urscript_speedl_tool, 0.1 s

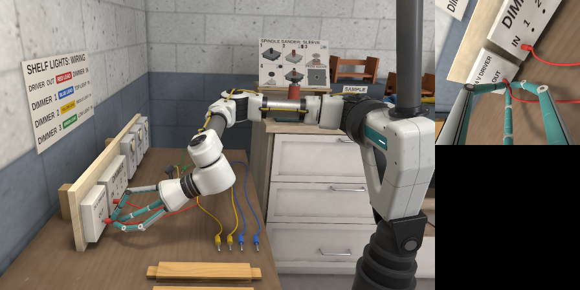R -248 474 699, -88 47 -1, 47 88 1, 6, tips 0 -9 198, 8 7 200, -5 6 200. Base. Camera 529, 1 35 94, 100 -3 0

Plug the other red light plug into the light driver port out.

speedl(in_tool([0.003, -0.007, 0.009, 0.00, 0.00, 0.00]), a=5)
rq_move(255)
set_thumb([0.000, 0.000, 0.000])
set_index([0.000, 0.000, 0.000])
set_middle([0.000, 0.000, 0.000])
set_base([0.000, 0.000, 0.00])
